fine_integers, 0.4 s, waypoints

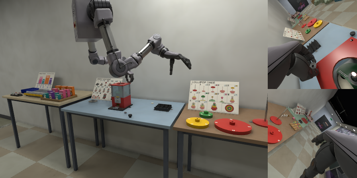R 479 -353 434, 5 -39 -92, 70 -64 31, 96, tips 15 -12 123, 26 105 124, 5 106 125, -16 106 122, -40 102 103. L 442 434 270, 0 2 -100, -59 81 1, 16, tips 16 -31 124, 22 -63 125, 5 -62 125, -12 -42 56, -28 -40 51. Base. Camera -170 -1156 524, 38 91 -20, 92 -39 -4
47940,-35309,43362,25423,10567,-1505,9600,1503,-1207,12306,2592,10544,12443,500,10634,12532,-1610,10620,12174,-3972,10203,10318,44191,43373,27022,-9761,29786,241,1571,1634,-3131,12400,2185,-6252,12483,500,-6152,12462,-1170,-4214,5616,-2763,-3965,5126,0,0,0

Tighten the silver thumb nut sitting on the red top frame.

47976,-35368,43425,25429,10572,-1498,9600,1499,-1201,12307,2591,10539,12445,500,10631,12533,-1610,10615,12175,-3972,10200,10320,44245,43375,27006,4475,31119,70,50,1682,-5294,11644,2088,-5137,12089,500,-5320,12110,-1162,-4292,5571,-2733,-3943,5134,1,14,0
